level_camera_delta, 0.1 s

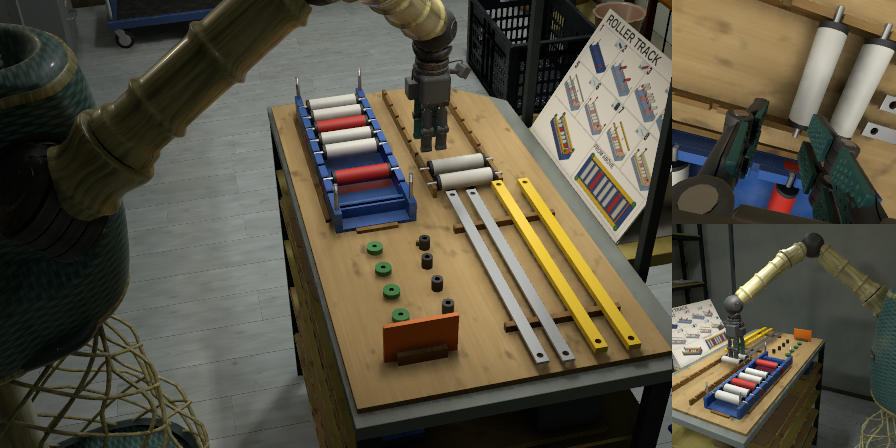R 143 894 1487, -1 100 0, 19 0 -98, 42. Base. Camera 989, -3 60 80, 100 5 0

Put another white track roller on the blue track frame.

R538509491500500499500 B500500500
